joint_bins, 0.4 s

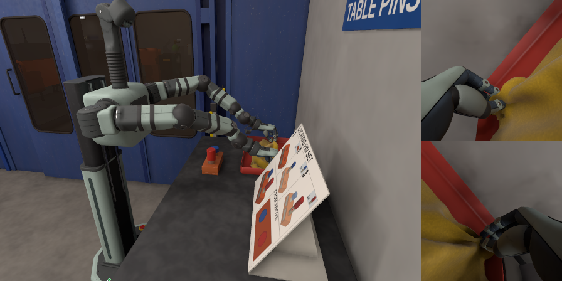R joints 94 -13 48 47 36 28 -22, 711 46 32, 43 0 -90, 90 1 43, 0, tips 13 35 104, 20 45 106, 4 44 106, -9 36 47. L joints 101 41 40 73 -1 19 -55, 708 326 32, 43 -1 -90, -90 0 -43, 0, tips 13 -31 105, 20 -42 106, 2 -39 105, -8 -36 47. Torso joints 685. Base. Camera 633 -906 557, -20 90 -40, 98 21 -3

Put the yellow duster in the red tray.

125 126 126 121 125 125 125 0 128 128 128 128 128 128 128 128 128 128 128 128 125 125 128 122 127 126 129 0 128 128 128 128 128 128 128 128 128 128 128 128 128 128 128 128
